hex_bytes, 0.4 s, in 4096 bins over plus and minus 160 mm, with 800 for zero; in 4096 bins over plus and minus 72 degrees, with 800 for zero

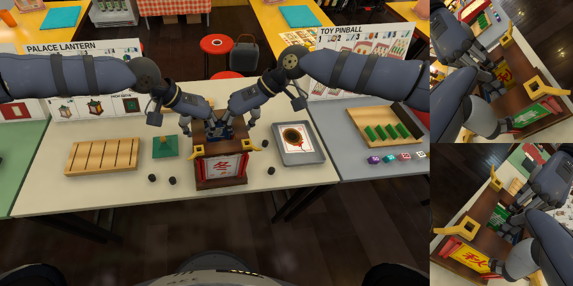R 73 475 373, -1 100 -1, -99 -2 -16, 33, tips 16 23 124, 24 71 126, 6 71 125, -10 43 56, -22 42 51. L -46 474 354, -1 100 -1, -99 -1 -16, 34, tips 15 -22 124, 24 -71 125, 6 -71 125, -10 -41 58, -21 -40 53. Base. Head 0 56. Camera 692, 0 83 56, 100 0 0

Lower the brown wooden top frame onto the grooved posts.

8077FF84D800800800CE28008008008008008008008008008008008008008008008077FE842800800800CBE8008008008008008008008008008017FA7F47FA7F47F2800800800800800
